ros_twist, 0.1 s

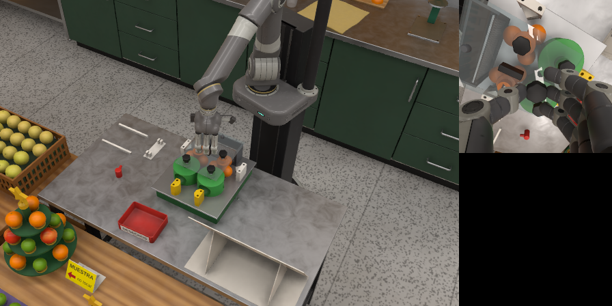R 461 73 256, 0 0 -100, 77 63 0, 25, tips 0 -24 175, 30 20 177, 0 25 178, -30 18 177. Base. Camera 1385 1008 1572, -52 -46 -72, -69 72 4

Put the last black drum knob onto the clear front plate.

twist: {linear: {x: -0.034, y: -0.093, z: 0.010}, angular: {x: 0.02, y: 0.05, z: 1.61}}
gripper: {position: 0.010}
thumb: {thumb_x: 0.000, thumb_y: 0.000, thumb_z: 0.000}
index: {index_x: 0.000, index_y: 0.000, index_z: 0.000}
middle: {middle_x: 0.000, middle_y: 0.000, middle_z: 0.000}
ring: {ring_x: 0.000, ring_y: 0.000, ring_z: 0.000}
cmd_vel: {linear: {x: 0.000, y: 0.000}, angular: {z: 0.00}}
